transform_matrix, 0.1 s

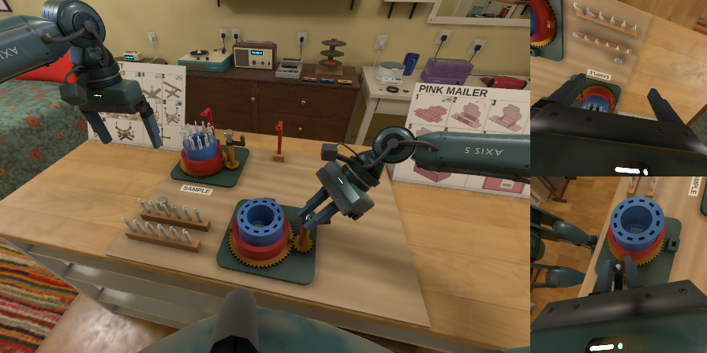R 382 -124 131, -11 64 -76, 98 18 1, 22. L 546 242 241, -1 -1 -100, 25 97 -1, 110. Base. Head -6 43. Camera 112 -8 510, 73 -7 -68, -10 -100 0
right matrix: -0.140 0.984 -0.108 0.382 0.745 0.176 0.644 -0.124 0.653 0.010 -0.758 0.131; gripper: 0.022
left matrix: -0.968 0.251 -0.013 0.546 0.251 0.968 -0.006 0.242 0.011 -0.009 -1.000 0.241; gripper: 0.110
base: 0.000 0.000 0.000
head: -0.099 0.749

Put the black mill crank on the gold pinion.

right matrix: -0.140 0.984 -0.109 0.381 0.745 0.177 0.643 -0.124 0.652 0.008 -0.758 0.130; gripper: 0.000
left matrix: -0.968 0.251 -0.012 0.547 0.251 0.968 -0.007 0.242 0.010 -0.010 -1.000 0.237
head: -0.097 0.750
